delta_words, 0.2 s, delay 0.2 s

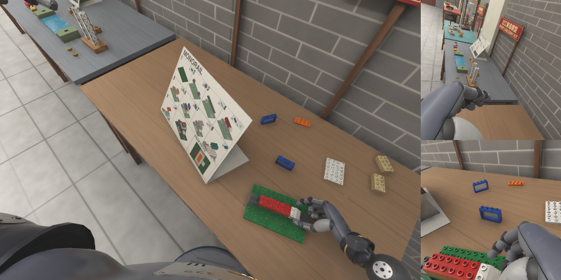R 267 619 163, -66 70 29, 38 -2 92, 25, tips 15 19 124, 15 74 126, 7 43 74, -10 41 64, -22 40 57. L -278 121 370, 54 56 63, 72 8 -69, 96, tips 15 12 123, 21 -106 124, 4 -106 125, -13 -107 122, -28 -104 102. Base. Head 13 55. Camera 681, 0 82 57, 100 0 0

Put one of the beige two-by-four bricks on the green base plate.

R right 64 up 33 away 12 tipaway 0 open 33t500479500i500521500m500500500r500499503l501500502 L right 0
